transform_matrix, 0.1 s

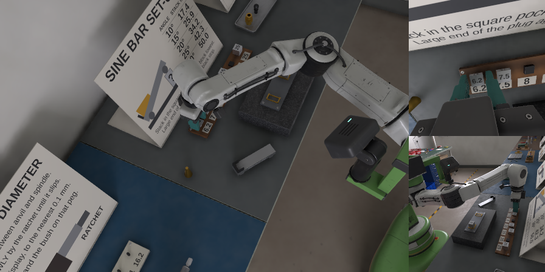R 909 236 32, 0 0 -100, 17 -98 0, 33. Camera 455 697 1175, 32 -33 -89, -81 -58 -7
matrix: 0.985 0.173 0.000 0.909 0.173 -0.985 -0.001 0.236 0.000 0.001 -1.000 0.032; gripper: 0.033

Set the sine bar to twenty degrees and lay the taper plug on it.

matrix: 0.985 0.173 0.000 0.909 0.173 -0.985 0.000 0.236 0.000 0.000 -1.000 0.032; gripper: 0.000
